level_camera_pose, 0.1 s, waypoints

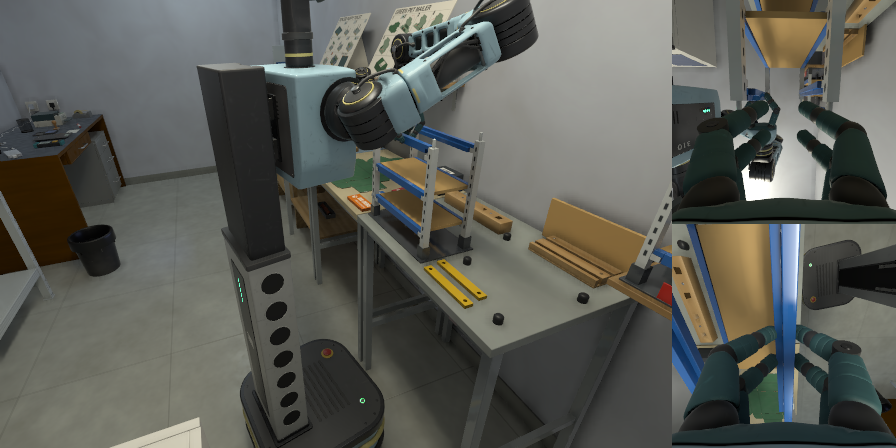R 181 254 984, 0 100 0, -94 0 -34, 12, tips 18 -14 130, 19 15 131, -19 15 131, -19 -14 130. L 166 223 1198, 33 35 -88, 94 0 35, 30, tips 18 23 131, 19 -24 131, -19 -23 131, -19 23 131. Base. Camera 1350, -2 47 88, 100 3 0
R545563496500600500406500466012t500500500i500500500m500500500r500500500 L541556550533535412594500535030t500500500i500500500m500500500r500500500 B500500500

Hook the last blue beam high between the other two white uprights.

R544567496500600500407500464000t500531480i500453458m500453459r500547460 L542556550533534412594499535030r500501500 B500501500
